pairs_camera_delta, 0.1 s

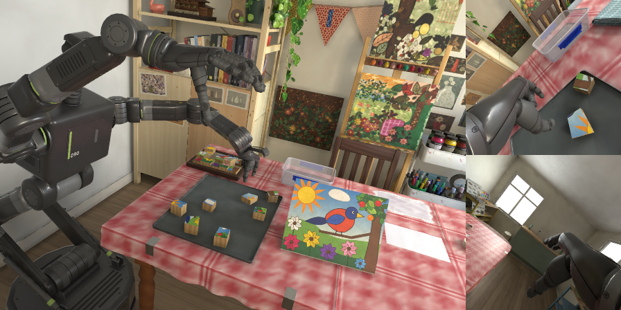R -1 -100 592, 51 84 19, 83 -42 -36, 96, tips 15 -12 123, 21 106 124, 4 106 125, -13 107 122, -28 104 102. L 69 89 1332, -12 90 42, -52 30 -80, 34, tips 15 -13 125, 15 -81 126, 7 -43 74, -10 -40 66, -21 -39 59. Base. Camera 702, 12 -90 -41

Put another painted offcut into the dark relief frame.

R: position x=+0 y=+0 z=-1 rotation rx=-0.1 ry=+0.0 rz=+0.0 thumb thumb_x=+0 thumb_y=+0 thumb_z=+0 index index_x=+0 index_y=+0 index_z=+0 middle middle_x=+0 middle_y=+0 middle_z=+0 ring ring_x=+0 ring_y=+0 ring_z=+0 little little_x=+0 little_y=+0 little_z=+0 | L: position x=+4 y=+33 z=-43 rotation rx=-0.2 ry=+1.1 rz=+0.3 grip=-1 thumb thumb_x=+0 thumb_y=+0 thumb_z=+0 index index_x=+0 index_y=-1 index_z=+0 middle middle_x=+0 middle_y=+0 middle_z=+0 ring ring_x=+0 ring_y=+0 ring_z=+1 little little_x=+1 little_y=+0 little_z=+0 | base forward=+0 left=+0 turn_left=+0.0
